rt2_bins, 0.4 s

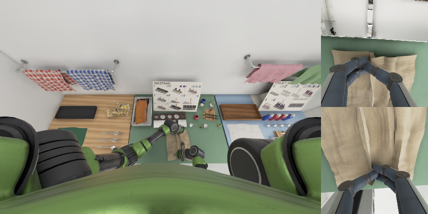R 145 -153 16, 0 0 -100, 0 -100 0, 0, tips 0 -1 139, 12 5 143, -12 8 144. L 323 -142 17, 0 0 -100, 0 -100 0, 0, tips 0 -13 137, 12 -21 145, -12 -20 145. Base. Head 0 63. Camera 94 0 960, 46 0 -89, 0 -100 0

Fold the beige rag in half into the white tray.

0 127 129 144 128 128 128 255 128 128 128 128 127 128 128 128 128 129 128 144 128 128 128 255 128 128 128 128 129 128 128 129 128 128 128 128 128 128
